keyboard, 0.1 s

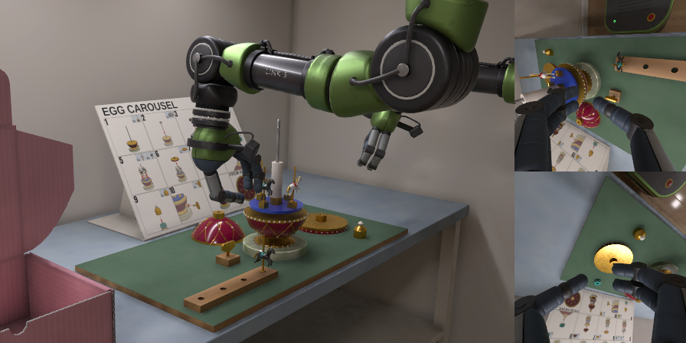R 241 279 1313, -34 94 3, -8 0 -100, 30, tips 0 -24 130, 12 23 131, -12 23 131. L -24 275 1003, 34 86 38, -56 51 -66, 20, tips 0 -1 141, 12 -38 147, -12 -38 147. Base. Camera 422, 1 22 98, 100 -3 0

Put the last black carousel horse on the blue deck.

R> x1 L> d8 f14 s7 k1 j1 x1
